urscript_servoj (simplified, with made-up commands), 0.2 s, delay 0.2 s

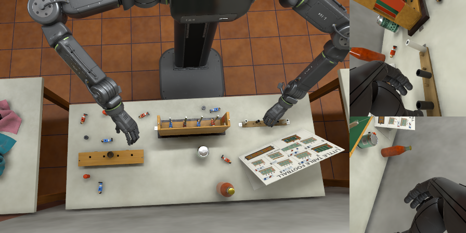R joints 103 82 -123 120 54 -27 -13, 502 -319 988, 50 -28 -82, 50 87 0, 51, tips 12 8 104, 18 71 105, 3 71 105, -10 71 103, -23 73 92. L joints 58 63 -121 87 -91 -11 132, 415 335 706, 29 16 -94, -50 86 0, 34, tips 13 -16 105, 18 -63 105, 4 -63 105, -10 -63 102, -23 -66 92. Torso joints 771. Base. Camera 649 -140 1946, -21 1 -98, 5 100 0
right: servoj([1.8060, 1.4225, -2.1393, 2.0924, 0.9484, -0.4696, -0.2319])
right: rq_move(95)
right: set_thumb([0.012, 0.008, 0.104])
right: set_index([0.018, 0.071, 0.105])
right: set_middle([0.003, 0.071, 0.105])
right: set_ring([-0.010, 0.071, 0.103])
right: set_little([-0.023, 0.073, 0.092])
left: servoj([1.0049, 1.0915, -2.1098, 1.5183, -1.5833, -0.1864, 2.3077])
left: rq_move(147)
left: set_thumb([0.013, -0.016, 0.105])
left: set_index([0.018, -0.063, 0.105])
left: set_middle([0.004, -0.063, 0.105])
left: set_ring([-0.010, -0.063, 0.102])
left: set_little([-0.023, -0.066, 0.092])
set_torso([0.771])
set_base([0.000, 0.000, 0.0000])

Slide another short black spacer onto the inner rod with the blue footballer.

right: servoj([1.8061, 1.4240, -2.1391, 2.0941, 0.9467, -0.4699, -0.2311])
right: rq_move(94)
right: set_thumb([0.013, 0.007, 0.104])
left: servoj([0.9733, 0.9805, -2.1635, 1.3490, -1.7525, -0.2689, 2.5338])
left: rq_move(189)
left: set_thumb([0.013, -0.024, 0.104])
left: set_index([0.018, -0.057, 0.105])
left: set_middle([0.004, -0.055, 0.105])
left: set_ring([-0.010, -0.056, 0.102])
left: set_little([-0.023, -0.060, 0.092])
set_base([0.000, 0.000, 0.0002])
